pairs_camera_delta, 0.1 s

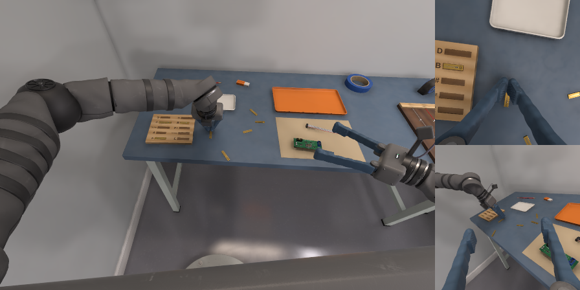R 300 -13 539, -75 -40 52, 66 -52 55, 124. L -29 -72 785, 2 27 96, 100 6 -4, 0. Camera 617, 0 -59 -81

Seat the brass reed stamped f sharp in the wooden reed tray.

R: position x=+0 y=+0 z=+0 | L: position x=-2 y=+10 z=+7 grip=+1
